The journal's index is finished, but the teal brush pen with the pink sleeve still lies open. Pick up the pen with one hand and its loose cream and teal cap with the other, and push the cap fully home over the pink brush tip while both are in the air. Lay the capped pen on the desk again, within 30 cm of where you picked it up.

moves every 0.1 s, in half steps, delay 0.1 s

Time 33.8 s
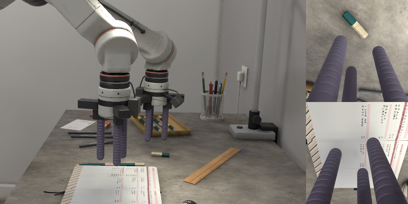C512 R481579482500600499568501574042e406450473 L505587545499600500440499420042e416483562

R486502593500526500500e510520512
R492500570502520498500e511518506
R495500542502512498500e512514500
R497498518e511510496
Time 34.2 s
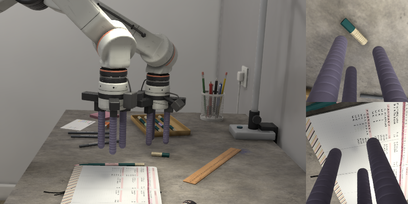C512 R479579501500600499580500560042e407452476 L505588544500600500438500422042e416485561

R497498504500502500500e509510495
R498498500e509508497
Re508508499
hold
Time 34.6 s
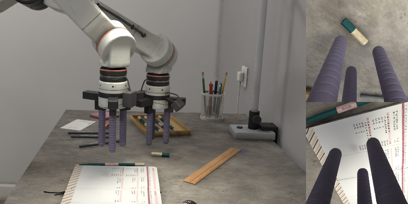C512 R478580503500600499582500557042e407452476 L505588544500600500438500422042e416485561

hold
R496496497 L496496499
hold
L496496499
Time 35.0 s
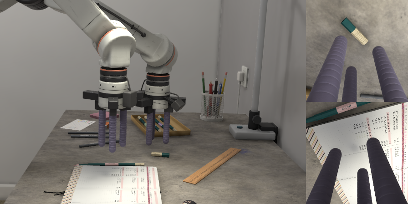C512 R478579503500600499582500557042e407452476 L505588544500600500438500422042e416484561

hold
hold
L494506497500500498487
L493514493
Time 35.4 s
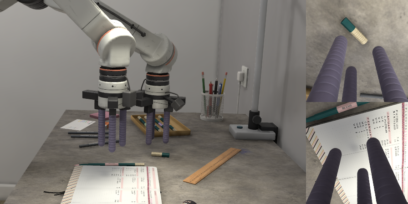C512 R478579503500600499582500557042e407452476 L505588544500600500438500422042e416484561

L494524487
L494532487
L495530491
L497522495
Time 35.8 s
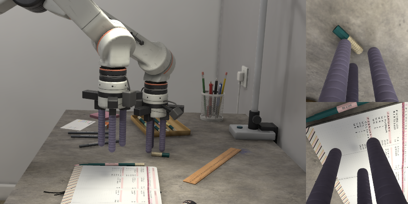C512 R478579503500600500582500557042e407452476 L504594542500600500438500422029e417486560

L496512499
L496504499
L496502499
hold
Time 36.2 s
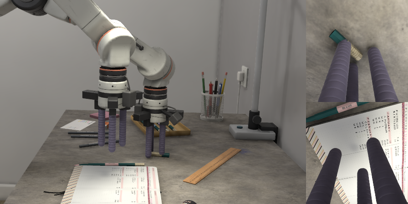C512 R478579503500600499582500557042e407452476 L504597541500600500438500422029e417489559

L496502499500498500481
hold
hold
hold
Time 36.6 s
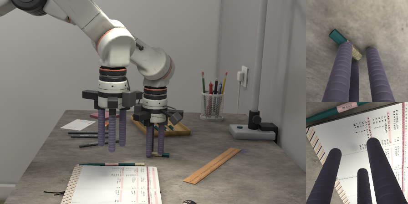C512 R478579503500600499582500557042e407452476 L504597541500600500439500421015e417489559

hold
hold
L498502500500500500495
hold
hold
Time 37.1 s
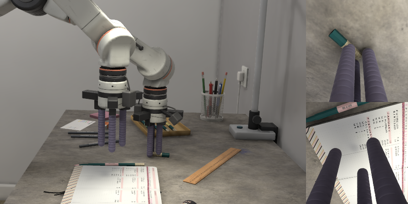C512 R478579503500600499582500557042e407452476 L504597541500600500439500421014e417489559

L498492500
L496482501498502500500
L485470504498506500500
L472464510496512501500
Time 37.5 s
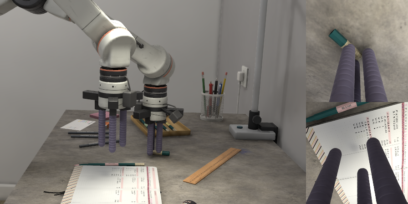C512 R478579503500600499582500557042e407452476 L504595542500600499438500422014e417487559

R499490504 L450468520491520503500
R503484509 L433476527487528504500
R511472520 L424478528485532506500
R517466529e514512490 L422478530487534506500
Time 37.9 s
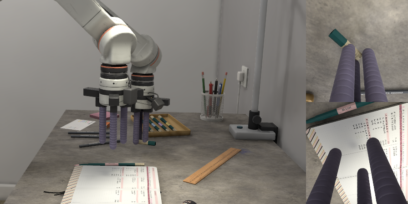C512 R479577505500600499582500557042e407452476 L492589546498600493425494434014e413474568

R521478534502500500500 L422480530487534508500
R523502534 L420480527486534510500
R524534537e532554515 L422480530488534510500
R522556536e541568507 L424480528488532508500
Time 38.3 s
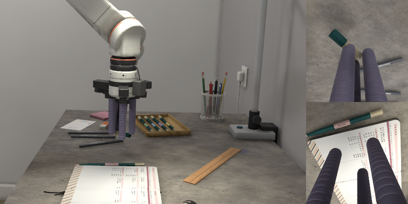C512 R484575512500600500582500557042e409455476 L475585552491598484411484456014e406464583

R516556525e536562506 L439484524492526509500
R511542516e525548508 L455486517495520507500
R505522507 L474492508
R500506500 L489496502500504502500
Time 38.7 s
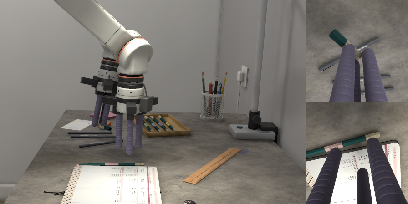C512 R488586518499600500582501557042e416466478 L464582557483597481406478474014e401460594

hold
hold
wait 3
L501498496
hold
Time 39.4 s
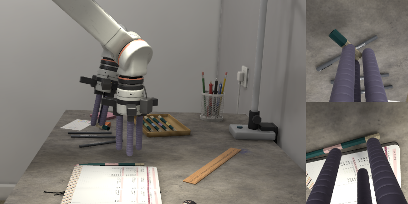C512 R488586518500600500582500557042e416467478 L463582557482597481406477475014e400460595

hold
hold
R499506504500500500488
R502514511
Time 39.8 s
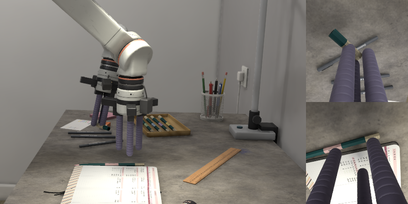C512 R488587518500600500582500557042e416467478 L464582557482597481406478475014e401460594

R505526517e515540505
R507532519e520548499
R504530513e516540501
R501520504e510528502
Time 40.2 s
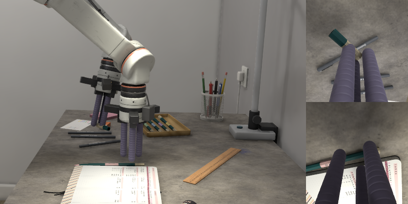C512 R490593522499600500582500557030e419474479 L464582557482597481406478475014e400460594

R498512500
R498504498500498498500
R498500500500496498500
R497498506500494500500
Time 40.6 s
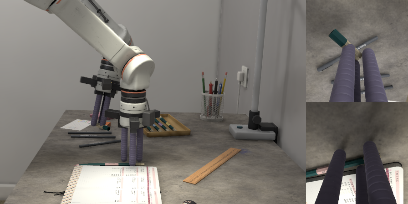C512 R490596522500600500581500558030e420476479 L464582557482597481406478475014e400460594

R494498511500488500500
R493498515500484500500
R494498511500486500500
R495498507500492500500
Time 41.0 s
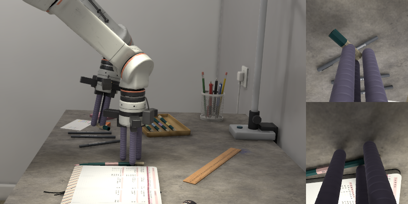C512 R489595525500600500576500565030e419477480 L464582557482597481406477475014e400460594

R496498501500496500500
hold
hold
hold
R495500493
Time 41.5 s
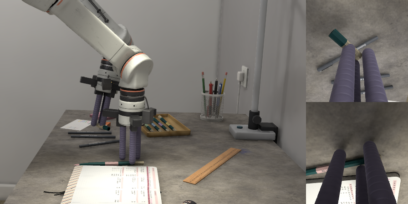C512 R489596526500600500574500568030e419477481 L464582557482597481406478475014e400460594

R491500490502504500500
R488502488502506500500
R484504487500506498500
R486506489500504498500
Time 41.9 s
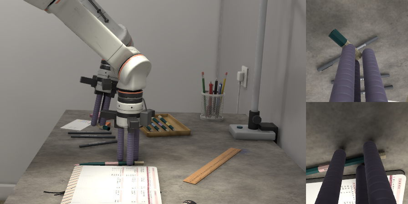C512 R487596524500600500576500565030e419476480 L464582557482597481406477475014e400460594

R489504494500504500500
hold
hold
R494502497500500500484
hold
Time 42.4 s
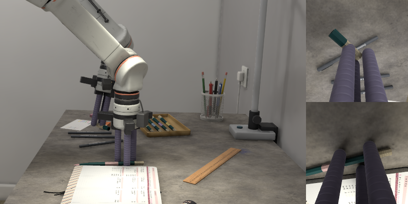C512 R486597523500600500577499563030e418474480 L464582557482597481406478475014e400460594

hold
hold
hold
hold
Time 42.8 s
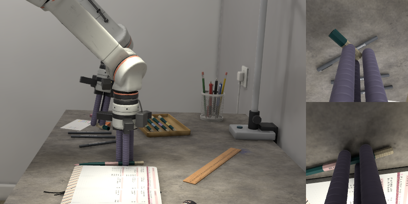C512 R485597523501600500577499563017e418474480 L464582557482597481406478475014e400460594

hold
R498490500 L506496491
R498474500 L515494482500498500500
R500454500502502500500 L511496486
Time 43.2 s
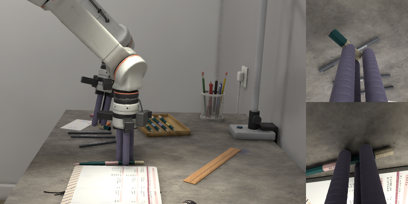C512 R486596523500600500577500563017e418473480 L465582556482597481406478474014e401460594

R500446498502506500500
R507460497504516501500
R514478500508528501500 L498496500
R518490499510534500500
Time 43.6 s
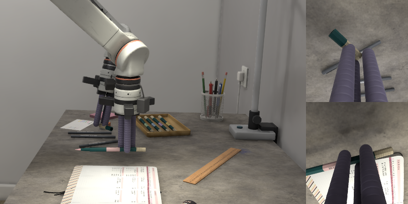C512 R487587523500600503583498556017e416468478 L466581555482596481406477474014e402461593

R519490497510536500500
R516490499510534500500
R518488499511534498500
R518490499511534498500
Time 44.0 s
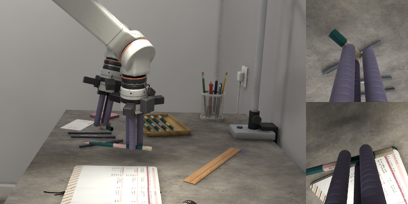C512 R491585523502599510595495532017e417468477 L466581555482596481406477474014e402461593

R518490499511536496500
R518490499509536495500e503500494
R520490499509534495500
R521490497509534495500
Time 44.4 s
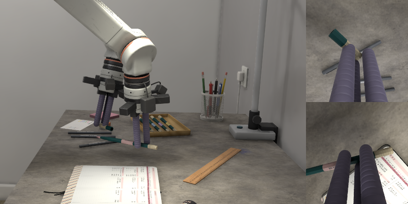C512 R496583524508598516599491505017e417466475 L466581555482596481406477474014e402461593

R519490497507534493500
R516490499507530493500
R512492498505524495500
R509494497503516496500
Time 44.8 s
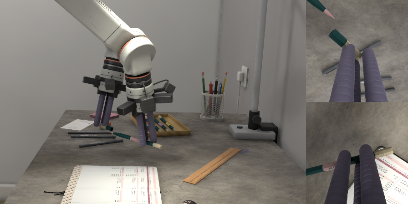C512 R501582523517597519597487480017e415465477 L466581555482596481406477474014e402461593

R502496498
hold
hold
R496498499 L501498496
R493496503 L501500494
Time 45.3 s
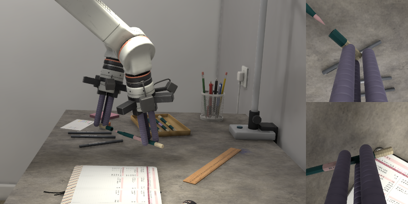C512 R501581523519597518596486475017e414464478 L466581555482596481406477474014e402461593

R491496507500502500500 L503500492502498500500
R489496506 L506498489
R487496508 L508498487
R487496508 L510498488
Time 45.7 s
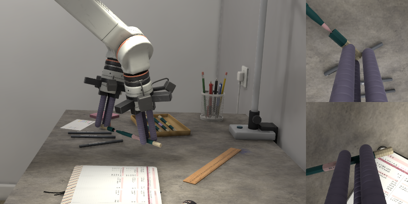C512 R500581524519597518596486474017e414463479 L467582553482597481407477473014e403461591

R486498510 L510498488
R488498510 L508498487
R488498508 L506498489498498498500
R491500507 L506496491497498495500
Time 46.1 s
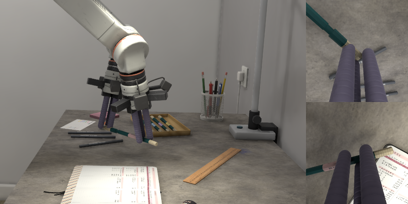C512 R498581527519597518596486474017e412462481 L470582551482597481406477473014e404463589

R491500507502498502500 L503496492497498495500
R488502508502498502500 L506494491495498495500
R488502508 L506494489495498495500
R486502510 L506494489
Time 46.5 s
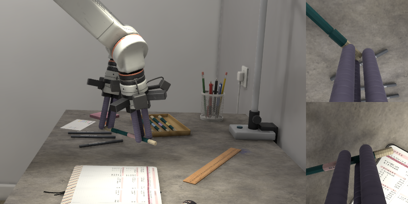C512 R497581527519597518596486475016e412462481 L470582551484597480406478472014e404463590

hold
hold
hold
hold
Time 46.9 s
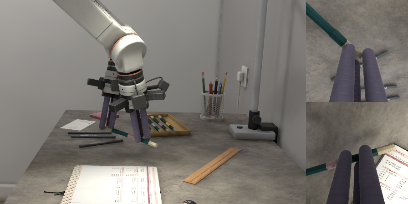C512 R496581528519597518596486475014e411462482 L471581549485596478406479472014e404463590

hold
R498498498500500500516
hold
hold
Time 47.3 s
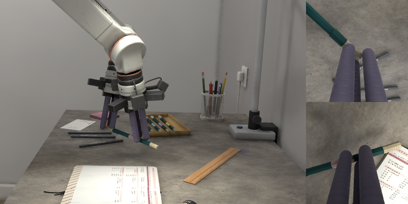C512 R496581529518597518596487475015e412462482 L471581549485596478406479472014e404463590

hold
hold
R498498498502500500500
R500500498
R505506495503498505500
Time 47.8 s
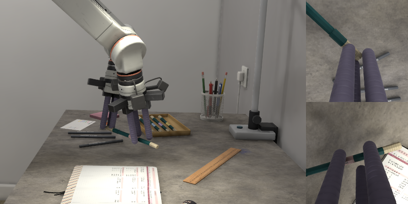C512 R496581529518597519596487475030e412462481 L471581549486596478406480472014e404463590

R509510493507498507500
R510508491507498505500
R503504494504498503500
R498498498
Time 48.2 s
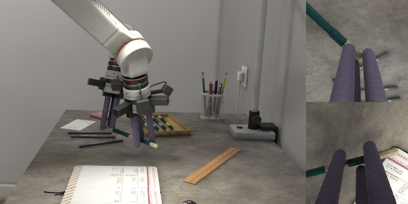C512 R498584528514596522597492476030e416466477 L471581549486596478406480472014e404463590

hold
hold
hold
R498498498500500500470
